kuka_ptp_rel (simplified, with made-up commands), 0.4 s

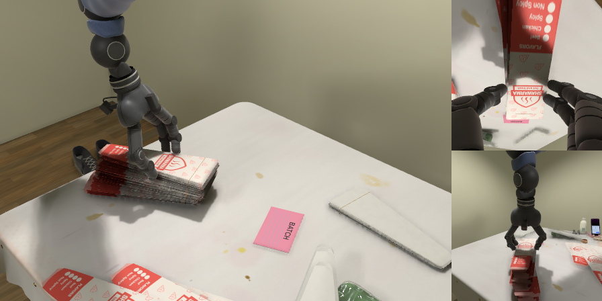R joints 104 38 -126 118 -74 -16 142, 688 -292 103, 19 -26 -95, 89 44 6, 74, tips 0 -50 176, 15 49 178, -15 44 178. Torso joints 697. Camera 142 -1059 731, 58 60 -55, 71 -70 0

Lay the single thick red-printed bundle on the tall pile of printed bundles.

PTP_REL {A1 0.00, A2 0.16, A3 0.11, A4 -0.12, A5 0.14, A6 0.39, A7 -0.35}
GRIP(72.7)
SET_thumb({thumb_x 0.0, thumb_y -13.4, thumb_z 0.9})
SET_index({index_x 0.0, index_y 15.2, index_z 2.0})
SET_middle({middle_x 0.0, middle_y 7.1, middle_z 0.5})
